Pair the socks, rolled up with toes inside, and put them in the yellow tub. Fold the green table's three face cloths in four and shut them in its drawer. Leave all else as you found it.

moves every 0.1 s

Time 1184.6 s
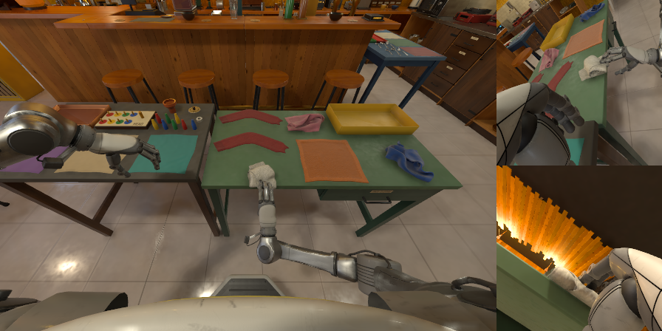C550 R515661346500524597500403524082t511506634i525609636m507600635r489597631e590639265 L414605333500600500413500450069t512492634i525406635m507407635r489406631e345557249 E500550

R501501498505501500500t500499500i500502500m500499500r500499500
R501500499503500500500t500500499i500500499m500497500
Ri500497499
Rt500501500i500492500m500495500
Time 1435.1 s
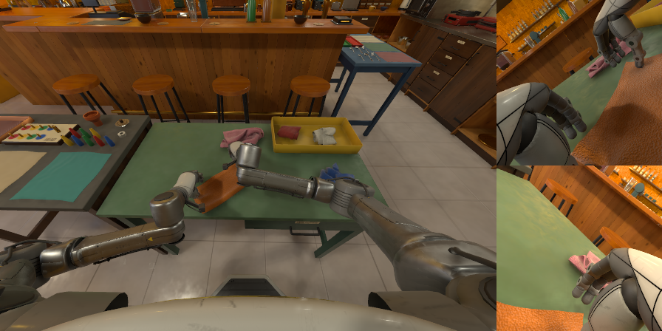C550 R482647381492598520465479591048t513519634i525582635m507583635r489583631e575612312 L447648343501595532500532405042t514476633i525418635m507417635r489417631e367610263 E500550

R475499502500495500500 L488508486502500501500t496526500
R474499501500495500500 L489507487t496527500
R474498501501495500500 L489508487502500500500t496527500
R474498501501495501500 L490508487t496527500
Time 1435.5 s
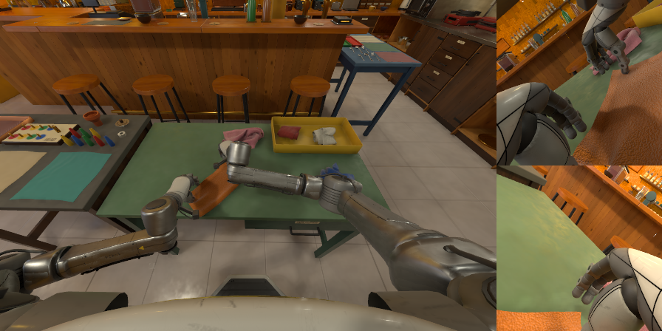C550 R471647382491598519458479589048t513519634i525582635m507583635r489583631e567611314 L443648339501594534500534406044t514478634i525418635m507417635r489417631e364608257 E500550

R475499500500496501500t500501499 L489508487502500501500
R475500501500496500500 L490508488
R475500500500495500500 L490508488502500501500t496526499
R474499500501495500500 L490508489
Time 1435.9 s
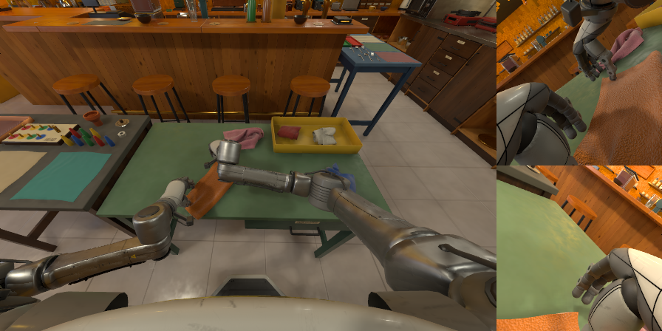C550 R461647382490598518453479586047t513519633i525582635m507583635r489583631e559609316 L440647335500593536500536407046t514480634i525418635m507417635r489417631e361606252 E500550

R474498499501495500500 L491508489502500500500
R474498498500495500500 L491508489502500500500
R475499498500496501500 L491507489
R475498498500496501500t500500501 L492507490502500501500t496524498
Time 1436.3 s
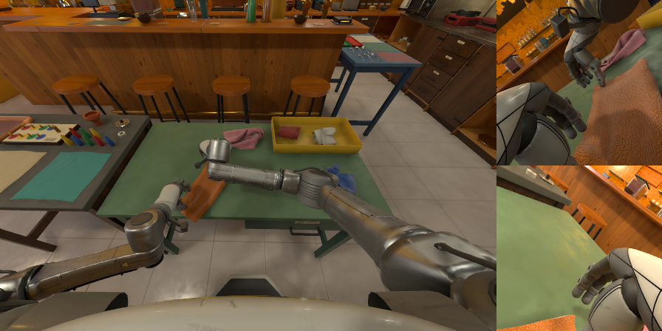C550 R450647382489598518447479582047t513519633i525582635m507583635r489583631e550607317 L437647331501593537501537407047t513481634i525418635m507417635r489417631e359603247 E500550

R475499498500495501500 L492507491
R476498498501495500500 L492507491502500501500
R475498497501496500500 L492506492502500500500t497521499
R475498496500496500500 L492506492503500500500t497519499
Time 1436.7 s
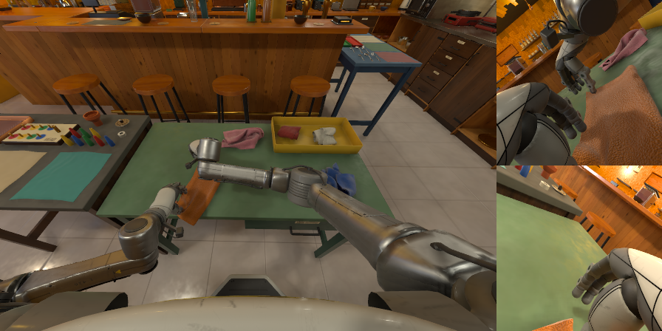C550 R439647381488598517442479579048t513519634i525582635m507583635r489583631e542605317 L434647328501592539501539408049t513483633i525418635m507417635r489417631e357601243 E500550

R475498497500495500500 L492506492t497517499
R476498497501495501500 L492506493502500501500t498515499
R478499496500496501500 L494505494502501501500t498514499
R481499496500497500500 L494505495t498511499
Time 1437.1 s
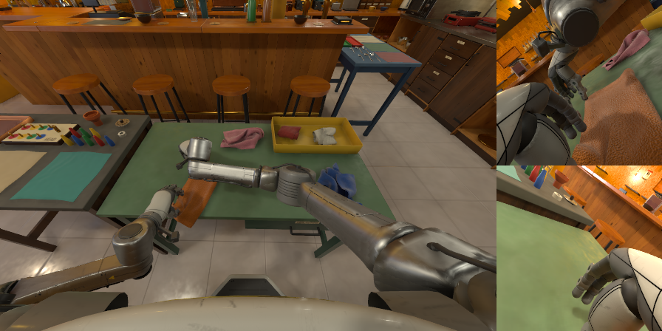C550 R429646380486598516437479575047t513519634i525582635m507583635r489583631e533602317 L432647326500591541500541409049t513483632i525418635m507417635r489417631e356599239 E500550

R485498497500498500500 L495505496502500500500t499509499
R489500497500498500500 L497504496t499507500
R495500498 L498503497
Lt499507501
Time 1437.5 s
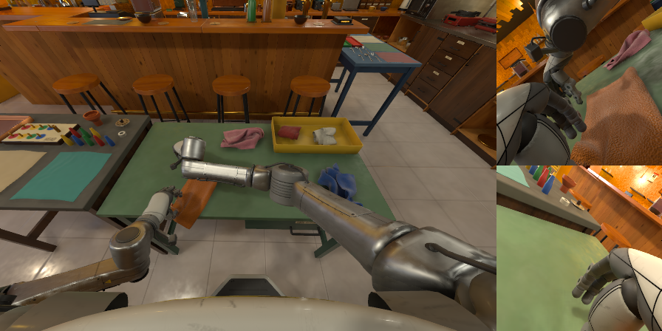C550 R424647379486598515435480573047t513519634i525582635m507583635r489583631e529601316 L431647325501591542501542409047t514481631i525418635m507417635r489417631e356598237 E500550

R501499499501500501500 Lt499507501
Lt499506501
hold
Lt499505501
hold
Lt499504502
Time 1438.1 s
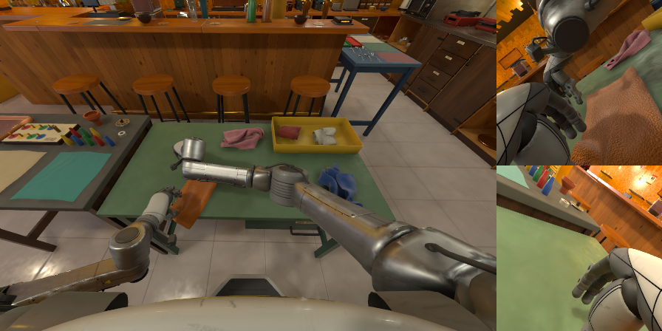C550 R424647379486598516435478573047t513519634i525582635m507583635r489583631e529601316 L430647325501591542501542409046t514480631i525418635m507417635r489417631e355598237 E500550

R502498499 L500501500t499503502i500502500m500501500r500501500
R507495498500501500500e507496505 L500497500t499503503i500499500m500499500r500499500
R511493497e512494509 L501493501t499505502i500498500m500498500r500498500
R512492496499501500500e514494509 L501490501501501501500t499505502
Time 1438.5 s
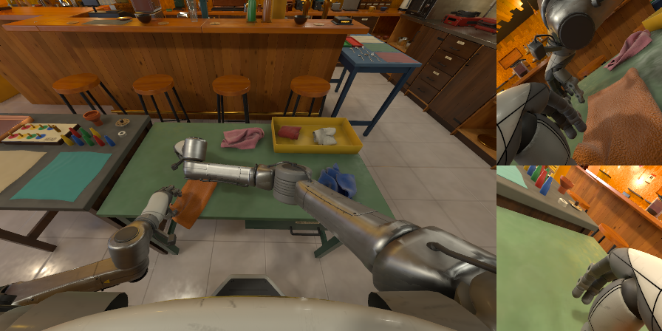C551 R427645379486598516435478573047t513519634i525582635m507583635r489583631e533600318 L431646325501591542501542409048t513481634i525417635m507417635r489416631e355597237 E500550

R512493495499501500500e512496506 L501489500t499505501i500497500m500498500r500497500
R512495496500502500500e511499504 L501489499500500501500i500498500r500498500
R513497496e510502502 L502489498i500498500m500498500r500498500
R514499496500501499500 L502490498502500501500t500500499m500498500
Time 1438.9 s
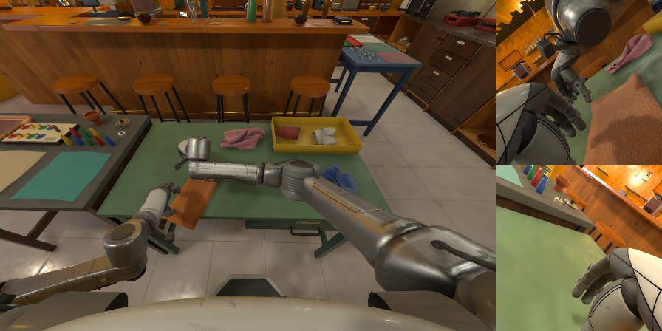C551 R431643377486598516437479575047t513519634i525582635m507583635r489583631e538600320 L431642325500591542500542409055t513486635i525414635m507414635r489414631e354595238 E500550

R514499495499501500500 L503490497503500500500t500500499i500498500m500497500r500498500
R515499495499502500500 L503490495503500500500i500498500m500498500r500498500
R515500495500502500500 L504490494503500500500t500502500i500497500m500497500r500497500
R514501495 L504492494503500500500m500498500
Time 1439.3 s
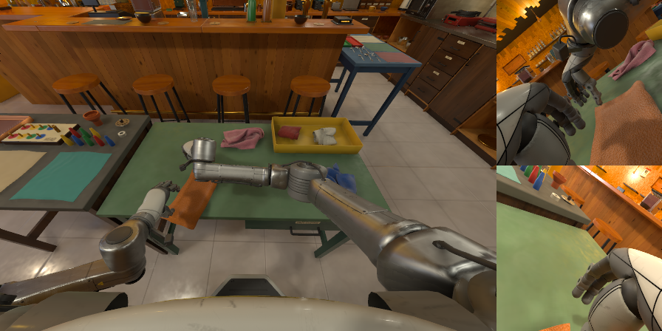C551 R437643376487598516439479576047t513519634i525582635m507583635r489583631e544602319 L431638324500589546499546411058t513486634i525412635m507412635r489411631e354595237 E500550

R511502496500501500500 L505494493504500500500t500503500i500497500m500498500r500498500
R507502497 L504498492505500500500m500498500r500498500
R503505499500501500500 L504503492505500500500t500503500i500498500m500498500r500498500
R501509499 L504508492506500500500t500503500i500498500m500497500r500497500
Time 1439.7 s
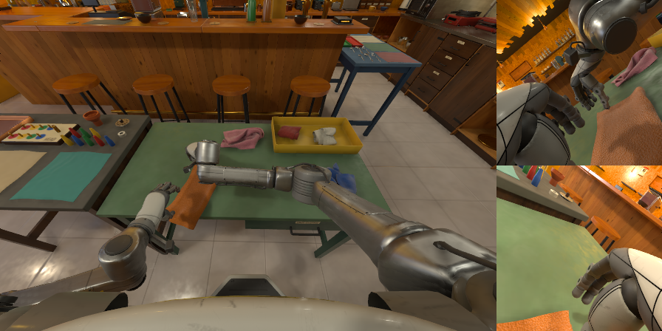C551 R440645375487598516440479577047t513519634i525582635m507583635r489583631e546604319 L433637321500586551500551414064t512489634i525409635m507409635r489409631e355598233 E500550

R500510499 L505511492507500500500i500498500e506510489
R500506499500498500500 L505510492507500500500t500502500i500497500m500498500r500497500e505508491
R497502500500496500500 L505509493506500500500t500502500m500498500e505507492
R492501500500495500500 L504508494505500500500t500503500i500497500m500498500r500498500e505507492
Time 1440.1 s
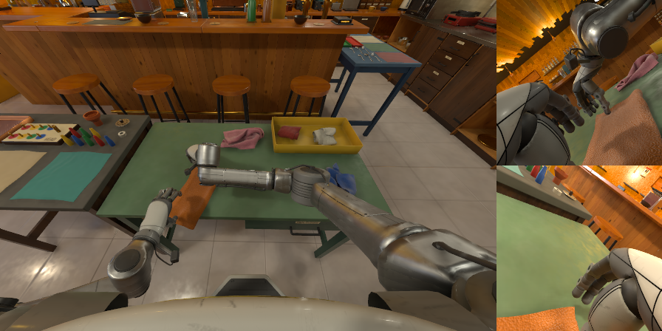C550 R439648375487598516438480575047t513519634i525582635m507583635r489583631e546605318 L434641319500580559500559420069t512492634i525406635m507406635r489406631e358602229 E500550

R488500500500495500500 L503507495504500500500m500498500r500498500
R485500500500495500500t500500499 L503506495504500500500t500502500i500498500m500498500r500498500
R485501500500495501500 L503506495504500500500t500502500i500498500m500498500r500498500
R486500500501495501500 L504506495504501500500
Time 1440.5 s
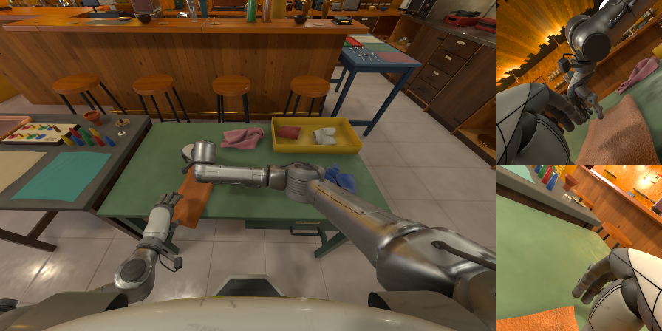C550 R433648375486598514432480571048t513518634i525582635m507583635r489583631e541602319 L436644317500577564500564423074t511494634i525404635m507404635r489403631e360604226 E500550

R488500500501495501500 L504506495504501500500t500502500i500498500m500498500r500498500
R488500499500495501500 L504506495504500500500
R488499499500495500500 L503506495504500500500t500502500m500498500r500498500
R488499500501495500500t500501501e489491502 L503506495505500500500
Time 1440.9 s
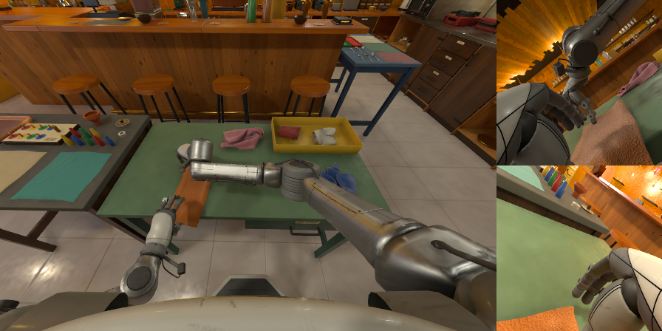C550 R428648376485598513427480566048t513518633i525582635m507583635r489583631e537599320 L437647316500573569499569427078t511496634i525402635m507402635r489401632e362606224 E500550

R490500499501496501500e491493502 L502505496
Re495496501 L502502497502500500500
R499500499t500502500
R501500500
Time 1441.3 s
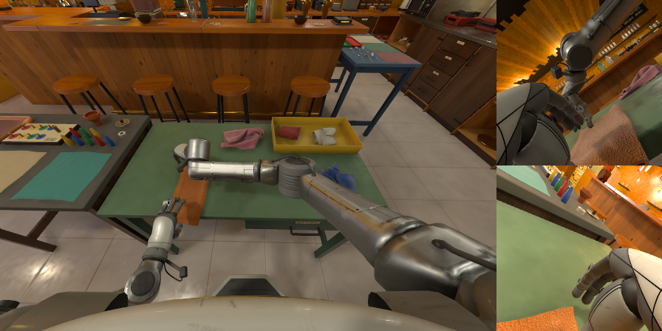C550 R425648375484598513425479563048t513519634i525582635m507583635r489583631e535597321 L437648315500570571499571430079t511497634i525402635m507401635r489401632e363608223 E500550

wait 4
L502499500
hold
L501499499
hold
Lm500501500r500501500
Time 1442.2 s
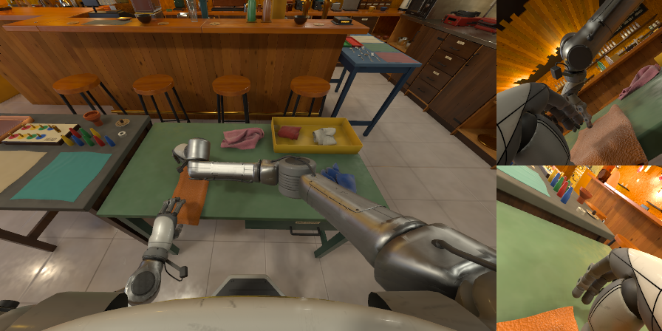C550 R425648376484598513425479563047t513519634i525582635m507583635r489583631e535597321 L437648315500570571499571430079t511497634i525402635m507401635r489401632e363608223 E500550

R501497500500500500500 L501502499502500500500
R501494499 L501505498504500500500t500499500i500501500
R501489499 L501509497506500500500
R502484499 L501511495508500500500i500502500m500501500r500501500
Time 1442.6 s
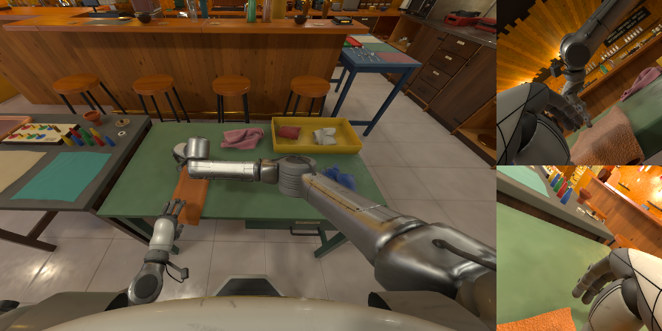C551 R425646375484598513425480563047t513520634i525582635m507583635r489583631e535596321 L438650314500567575500575433078t511496634i525402635m507402635r489401632e364609222 E500550

R503477499t500499500 L501513495511500500500t500497500i500503500r500504500
R506473498500501500500 L501513495512500500500t500492500i499505500m500503500r500507500
R513470497 L502513495512500500500t500498500i500501500r500501500
R521469496499502499500 L502511495511500500500t500495500i500504500m500503500r500502500
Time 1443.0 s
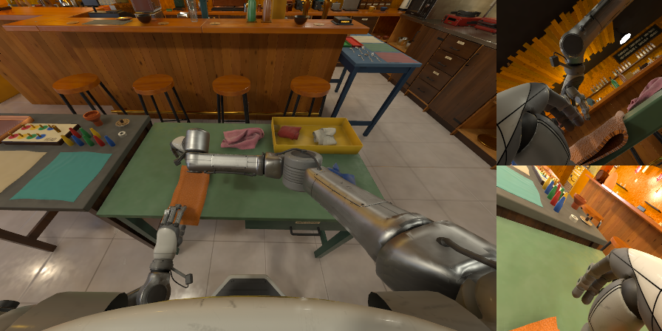C551 R428636375484598513426479564047t513519634i525582635m507583635r489583631e539593324 L438655313500553585500585447069t512491634i525406635m507404635r489407632e368613222 E500550

R527470494 L502509496511500500500t500501500i500500501r500499500
R530472493499502499500 L502508497511500500500t500499500i500501500r500501500
R532477493499502499500 L501507499509500500500m500501500
R532481492499502499500e529491507 L501506500507500500500i500499500m500501500r500501500
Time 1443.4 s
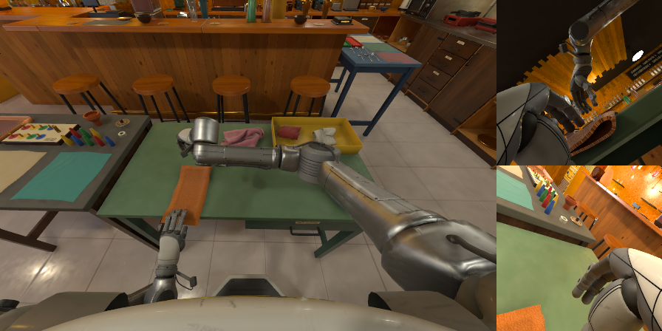C551 R439625373486598513427481566047t513519634i525582635m507583635r489583631e551590328 L438658312500540592500592460068t512491634i525408635m507406635r489406632e371618223 E500550

R533484492499502499500 L501506500505500500500t500498500i500501500
R535485492498502498500 L501505499505500500500t500499500i500502500m500501500r500501500
R537487492 L501504499505500500500t500498500i500501500r500504500
R538489492498502499500 L501503499505500500500t500492500i500503500m500503500r500506500
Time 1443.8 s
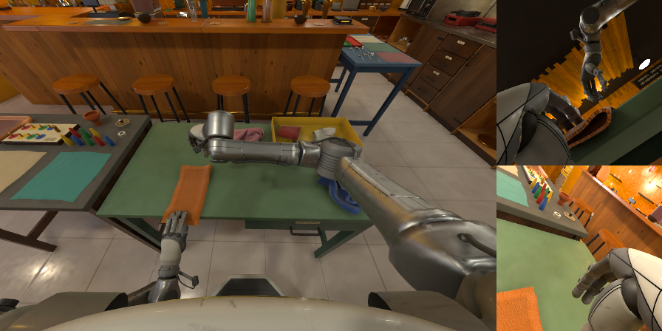C551 R453619370487598512429483568047t513519634i525582635m507583635r489583631e564587329 L438660312500532595500595468066t512490634i525408635m507407635r489408632e374621224 E500550

R538492492499502499500 L500502499506500500500t500499500i500502500r500501500
R537493492499502498500 L500501499506500500500t500497500i500503500m500502500r500502500
R537495493499502498500 L500501499505500500500t500502500i500501500r500501500
R538495493498503499500e532494495 L501500498505500500500t500499500i500504500m500504500r500502500
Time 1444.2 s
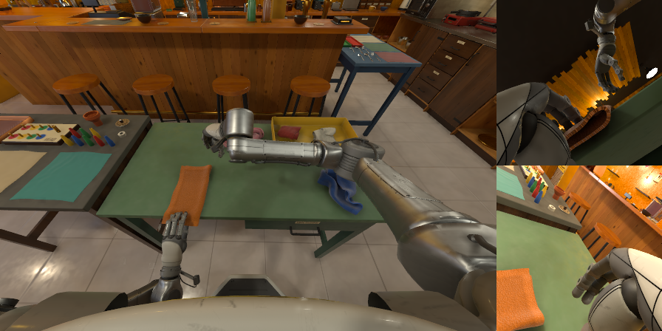C551 R468616367489599511431484571047t513519634i525582635m507583635r489583631e577587327 L438661312501525597500597475061t513486634i525409636m507408635r489410632e376623225 E500550

R538496493498503499500 L501500498505500500500t500497500i500502500m500501500r500504500
R538496493 L501500498505500500500t500499500i500501500r500501500
R538497494499502498500 L500499497506499501500t500499500i500503500m500504500r500502500
R538498494498502498500 L501499497506499500500t500497500i500502500m500502500r500504500
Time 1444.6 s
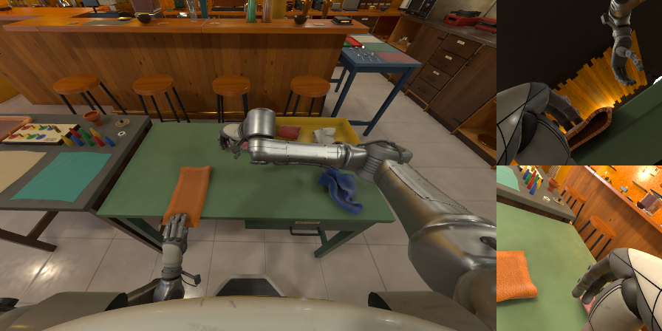C551 R483615365491599510433486573047t513519634i525582635m507583635r489583631e591585324 L438661312500517599500599483058t513485634i525410636m507410635r489412632e377625226 E500550

R537498493498503499500 L501499498505500500500t500499500i500501500m500501500r500501500
R537499493499503499500 L500498499503500500500t500497500i500503500m500503500r500503500
R537499493499502499500 L500498499502500500500i500505500m500505500
R537499494499502499500 L501498498t500497500i500505500m500505500r500504500
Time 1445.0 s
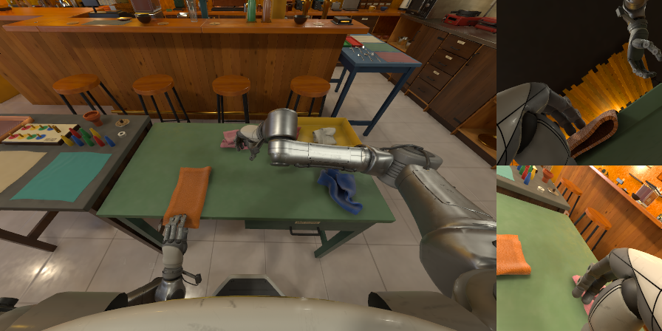C551 R499615362492599509436488576047t513519634i525582635m507583635r489583631e604584318 L438660311500512599500599488052t513482634i525414636m507414635r489415632e379626227 E500550

R537499494499503499500e532490484 L501497498501500500500i500505500m500505500
R537500493499503499500 L501497498502500500500t500496500i500502500m500501500r500504500
R537500493499502499500 L500497498t500501500i500501500m500501500r500502500
R537499493498502499500 L500497499t500498500i500504500m500504500r500503500
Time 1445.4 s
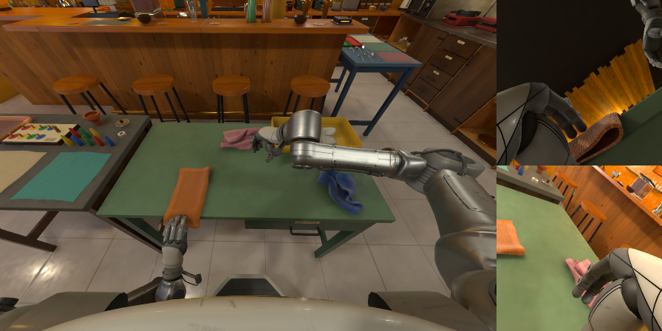C551 R514614360493599508438490578047t513519634i525582635m507583635r489583631e617581310 L438659311500510600500600490046t514479634i525417636m507417636r489419632e378626227 E500550

R537499493498503499500 L500497499501500500500t501497500i500506500m500505500r500503500
R537499493499502499500 L500497498t501495500i500506500m500505500r500504500
R538500493499502499500 L500496498t501496500i500505500m500505500r500504500
R538499493499503499500 L501496498501500500500t500497499i500503499m500502499r500505500
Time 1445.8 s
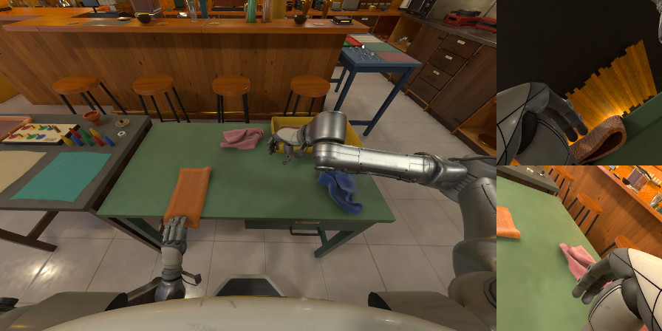C550 R529614357495600507441492580047t513519634i525582635m507583635r489583631e629576300 L438658311500509600500600491036t514476634i525424636m507423636r489424632e378626227 E500550

R537499493499503499500 L500497499t501490498i499506499m500503499r500506500
R537499494499502499500 L500497499t501484497i499509498m500505499
R537500494499502499500 L500496499t501485497i499509498
R536500493498503499500 L500496499501500500500t500489497i500507498m500505499r500503500
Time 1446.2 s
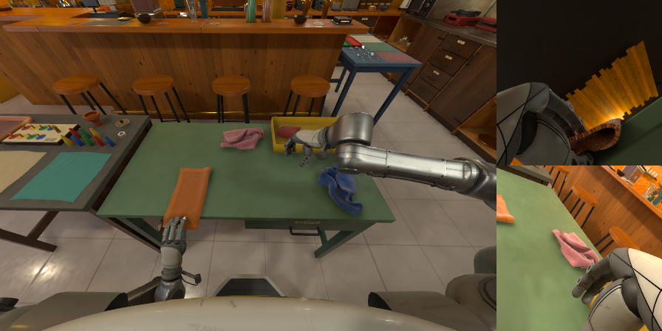C550 R545614355496600505444493582047t513519634i525582635m507583635r489583631e639570288 L438656310500508600500600492015t517461632i524432634m507428634r489429632e377625227 E500550

R535499493 L500496499t500494498i500506499m500504499r500504500
R534499493499502499500 L500497499500500500500t499496499m500504499r500504500
R533499493498502498500e514476477 L500497498t499496500i499505500r500503500
R532499493498502498500e512476478 L500496498499500500500t499496499i499505499m500503500r500503500
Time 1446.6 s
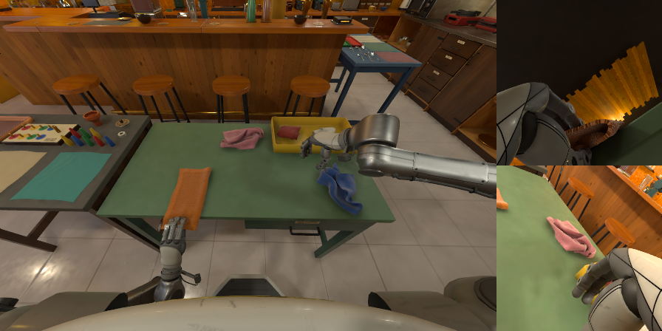C550 R559614352498600503446496584047t513519634i525582635m507583635r489583631e646561278 L437655310500508600500600492007t518457631i524436634m507433633r489434632e377625227 E500550

R531499494498502499500e510476479 L500496499499500500500t499495499i499506499m500503500r500503500
R530500493498502499500 L500496499499500500500t499494498m500503500r500503500
R527499494499502499500 L499497499499500500500t499494498i500506498m500503500
R523499495499502499500 L499498499499500500500t500493498i500506498r500502500
